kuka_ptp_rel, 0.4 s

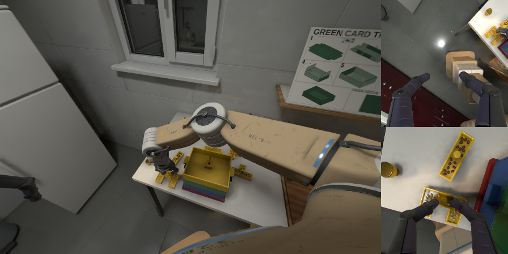R joints 78 -11 -121 53 -62 -5 -80, 444 -83 848, 18 -11 -98, -51 -86 0, 22, tips 0 -20 146, 0 19 147. L joints 130 38 -108 116 -83 31 -104, 341 266 1165, 0 0 -100, 0 -100 0, 59, tips 0 38 146, 0 -38 146. Torso joints 604. Base. Head -26 43. Camera 92 -34 1479, 66 -32 -68, -44 -90 0

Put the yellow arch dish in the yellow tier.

R: PTP_REL {A1 -1.16, A2 -0.59, A3 -0.81, A4 -1.85, A5 0.93, A6 0.23, A7 -0.74}
R: GRIP(20.9)
R: SET_thumb({thumb_x 0.0, thumb_y 2.6, thumb_z 0.0})
R: SET_index({index_x 0.0, index_y -2.1, index_z -0.3})
L: GRIP(59.8)
